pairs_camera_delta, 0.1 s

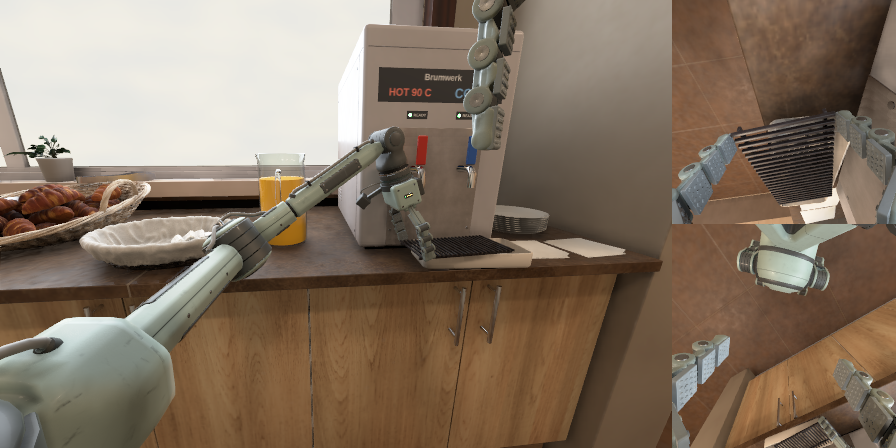R 144 -36 125, 0 96 26, -77 -17 61, 116. L 180 54 594, 33 89 31, -18 -27 95, 112. Camera 254, 0 -96 -26

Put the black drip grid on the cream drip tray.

R: position x=+0 y=+0 z=+0 | L: position x=+0 y=+0 z=+0 rotation rx=+0.0 ry=+0.0 rz=-0.1 grip=+4
